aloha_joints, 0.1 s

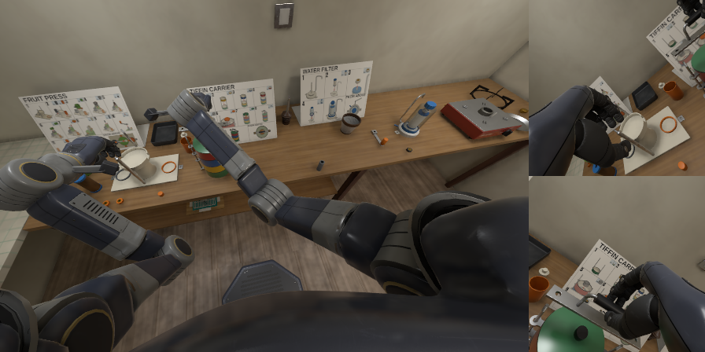R joints -36 57 -1 58 -31 -68 36, 663 106 316, 32 0 -95, 95 0 32, 9, tips 16 33 124, 24 57 125, 7 57 125, -10 43 56, -22 42 51. L joints 4 29 29 117 13 -92 -33, 502 352 331, 33 10 -94, -94 1 -33, 27, tips 15 -25 124, 21 -68 125, 4 -68 126, -12 -68 122, -27 -71 109. Torso joints 677. Base. Camera 102 -13 745, 52 -11 -84, -21 -98 0
[0.076, 0.506, 0.512, 2.042, 0.220, -1.607, -0.570, 0.29, 0.015, -0.025, 0.124, 0.021, -0.068, 0.125, 0.004, -0.068, 0.126, -0.012, -0.068, 0.122, -0.027, -0.071, 0.109, -0.628, 0.987, -0.018, 1.006, -0.546, -1.188, 0.633, 0.10, 0.016, 0.033, 0.124, 0.024, 0.057, 0.125, 0.007, 0.057, 0.125, -0.010, 0.043, 0.056, -0.022, 0.042, 0.051, 0.677, 0.000, 0.000, 0.000]

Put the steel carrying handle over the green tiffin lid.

[0.076, 0.506, 0.512, 2.042, 0.219, -1.607, -0.569, 0.28, 0.015, -0.025, 0.124, 0.021, -0.069, 0.126, 0.004, -0.068, 0.126, -0.012, -0.068, 0.122, -0.027, -0.070, 0.109, -0.631, 0.970, -0.024, 0.980, -0.558, -1.161, 0.657, 0.00, 0.018, 0.052, 0.117, 0.022, 0.047, 0.122, 0.006, 0.048, 0.121, -0.010, 0.044, 0.055, -0.021, 0.042, 0.051, 0.678, 0.000, 0.000, 0.000]
